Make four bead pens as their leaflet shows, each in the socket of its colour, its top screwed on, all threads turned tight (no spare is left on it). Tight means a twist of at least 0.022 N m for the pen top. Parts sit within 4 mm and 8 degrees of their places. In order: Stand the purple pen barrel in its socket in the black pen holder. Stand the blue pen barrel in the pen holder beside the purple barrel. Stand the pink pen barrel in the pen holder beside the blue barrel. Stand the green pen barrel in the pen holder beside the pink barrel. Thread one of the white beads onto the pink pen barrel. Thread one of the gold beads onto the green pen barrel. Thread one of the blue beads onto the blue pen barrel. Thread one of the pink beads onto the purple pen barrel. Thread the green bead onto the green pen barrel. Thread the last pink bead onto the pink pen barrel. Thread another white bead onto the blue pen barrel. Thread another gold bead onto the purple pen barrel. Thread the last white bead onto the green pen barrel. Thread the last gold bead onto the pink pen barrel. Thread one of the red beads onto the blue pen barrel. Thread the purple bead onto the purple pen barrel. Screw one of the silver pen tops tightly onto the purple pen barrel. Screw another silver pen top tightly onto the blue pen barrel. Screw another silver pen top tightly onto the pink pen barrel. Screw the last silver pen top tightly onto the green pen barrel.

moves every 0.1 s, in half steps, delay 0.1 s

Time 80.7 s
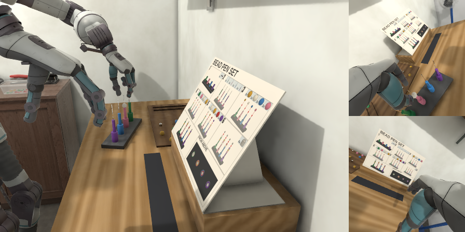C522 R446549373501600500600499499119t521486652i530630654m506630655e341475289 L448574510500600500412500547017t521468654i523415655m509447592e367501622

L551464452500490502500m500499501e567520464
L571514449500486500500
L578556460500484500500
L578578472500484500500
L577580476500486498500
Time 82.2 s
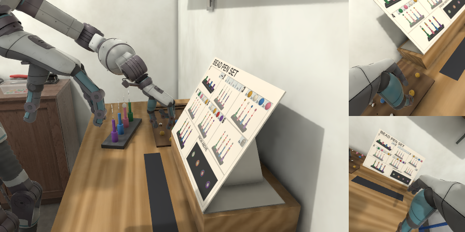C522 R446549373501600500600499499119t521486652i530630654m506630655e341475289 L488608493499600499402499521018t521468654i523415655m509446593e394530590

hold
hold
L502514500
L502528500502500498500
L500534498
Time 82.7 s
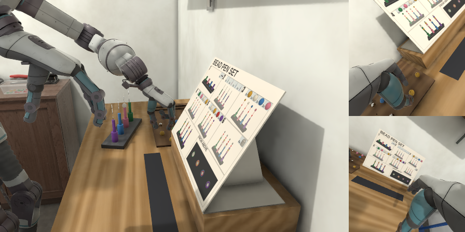C522 R446549373501600500600499499119t521486652i530630654m506630655e341475289 L488611493500600500402500521018t521468654i523415655m509446593e394531589

L500528500
L500516500
hold
hold
hold
Lt500497500i500503500
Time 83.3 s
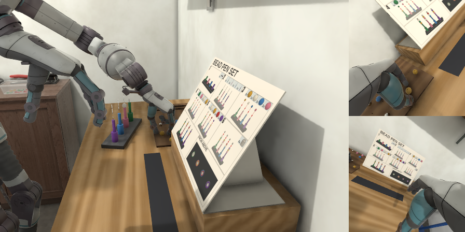C522 R446549373501600500600499499119t521486652i530630654m506630655e341475289 L488615493500600500402500521017t521468654i523415655m509446593e394533588

Lt500494500i500506500
Lt500494500i500506500
Lt500494500i501506500
Lt500495500i501506500
Lt500495500i501506500
Lt500499499i500502499
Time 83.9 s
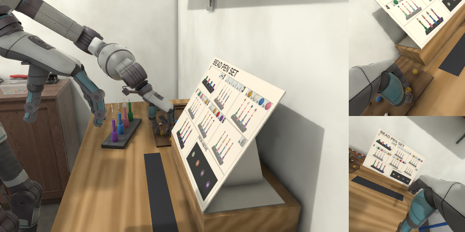C522 R446549373501600500600499499119t521486652i530630654m506630655e341475289 L488615493500600500402500521005t521460654i524424655m509446593e394533588

Lt500496498i500504498m500500499
Lt501493498i501506498m500501496
hold
Lm500500496
Lm500500496
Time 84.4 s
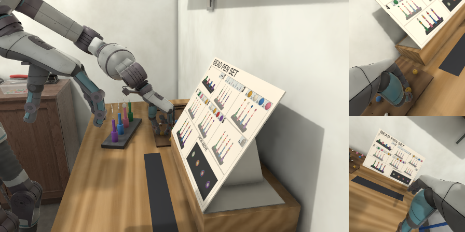C522 R446549373501600500600499499119t521486652i530630654m506630655e341475289 L488615493500600500402500521003t521459653i524425655m509447589e394533588

Lm500500496
L500496500m500500496
L500472500
L495446503m500499497e505474519
L481428517500504500500e494458537
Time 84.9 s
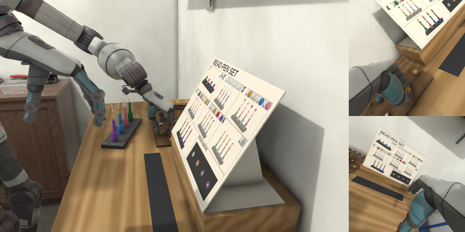C522 R446549373501600500600499499119t521486652i530630654m506630655e341475289 L488611493500600500402500521003t521459653i524425655m509446583e394531590

L462430534500508502500e477452555
L449432548500510502500e463446567
L440440557500512502500
L437440561500514502500
L435440560500514502500
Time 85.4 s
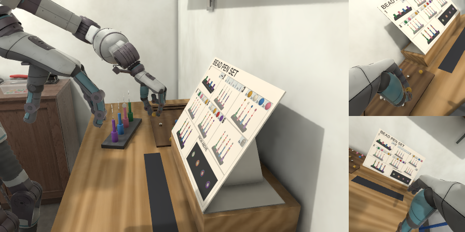C522 R446549373501600500600499499119t521486652i530630654m506630655e341475289 L476594503500600501404500529003t521459653i524425655m509445582e384517607

L436442558498514502500
L436442558500512502500
L435442560500512502500
L435442560500514502500
L438446559500514502500
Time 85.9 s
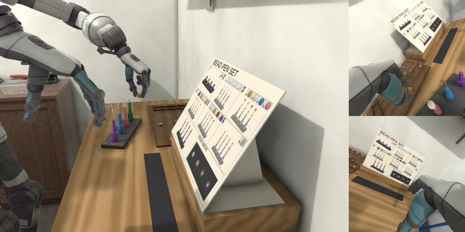C522 R446549373501600500600499499119t521486652i530630654m506630655e341475289 L460578519501600500408501540003t521459653i524425655m509445582e366499622

L445454552499512504500
L464484535499508504500
L483514517
L495522505
hold
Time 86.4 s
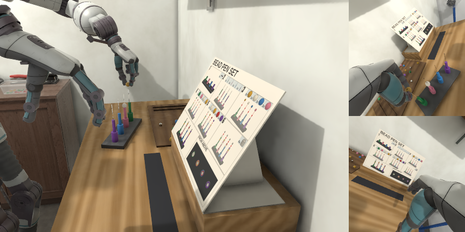C522 R446549373501600500600499499119t521486652i530630654m506630655e341475289 L449573528500600500411500546003t521459653i524425655m509445582e356491627

hold
hold
hold
hold
L502506500
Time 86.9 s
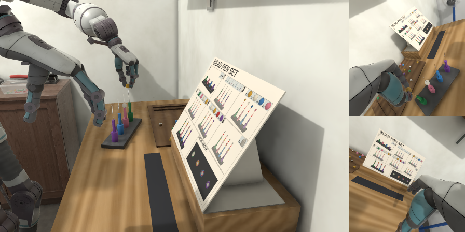C522 R446549373501600500600499499119t521486652i530630654m506630655e341475289 L449574528499600500411499546003t521459653i524425655m509445582e356491627

L502512500498500500500
L500514502
L500512502
hold
hold
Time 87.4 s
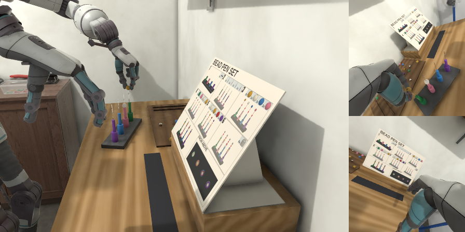C522 R446549373501600500600499499119t521486652i530630654m506630655e341475289 L450576528499600499411500546003t521459653i524425655m509445582e356491627

hold
L500520500
L500538500
L500550500e509514495
L500548500
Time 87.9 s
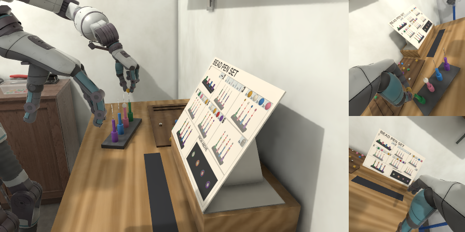C522 R446549373501600500600499499119t521486652i530630654m506630655e341475289 L450582528499600499411500546003t521459653i524425655m509445582e357494626

L500544500
L498536498
L500522500
hold
hold
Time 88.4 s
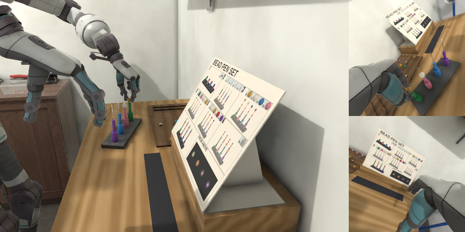C522 R446549373501600500600499499119t521486652i530630654m506630655e341475289 L450591528499600499411500546003t521459653i524425655m509445582e358497625

hold
L500500500500502500500t501497499i500503499
Lt499500500i500501500
Lt500501500i500499500
L500500500500498500500
Lt500501500i500499500
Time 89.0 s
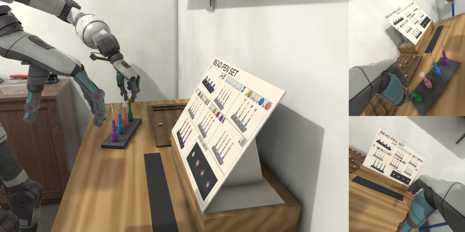C522 R446549373501600500600499499119t521486652i530630654m506630655e341475289 L450591528499600499412500547006t521460653i524424655m509445582e358497625

Lt500501500i500499500
Lt500505500i499495500m500500501
Lt501508500i499492500m500502504
Lm500502505
Lm500502505
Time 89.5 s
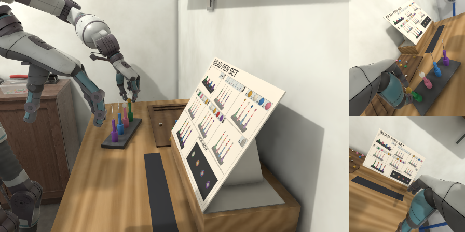C522 R446549373501600500600499499119t521486652i530630654m506630655e341475289 L450591528499600499411500546016t522468653i523416655m509447585e358497625

Lt500501500m500500503
L500494500m500500503
L500472500m500500503
L500444500m500500503
L500422500m500499502
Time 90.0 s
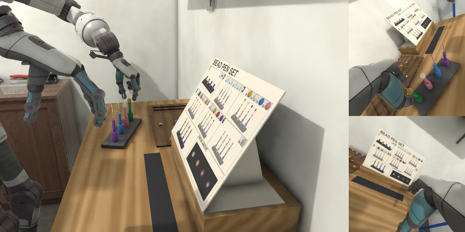C522 R446549373501600500600499499119t521486652i530630654m506630655e341475289 L450585528500600499411500546017t522469653i523415655m509448591e357494626

L504416499
L527442498m500499501
L556476495500498500500m500499501
L578518493500496500500m500499501
L586544492500496500500e564540468
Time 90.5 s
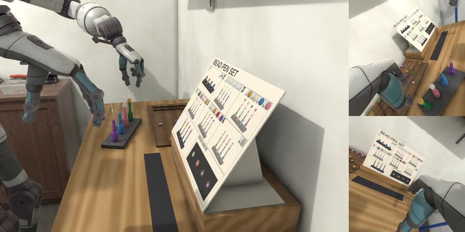C522 R446549373501600500600499499119t521486652i530630654m506630655e341475289 L459574527500600499411500545018t522469653i523415655m509446592e362494625

L588556492500496500500
L588556492500494498500
L586558492500494498500
L586558492500494498500
L588558492
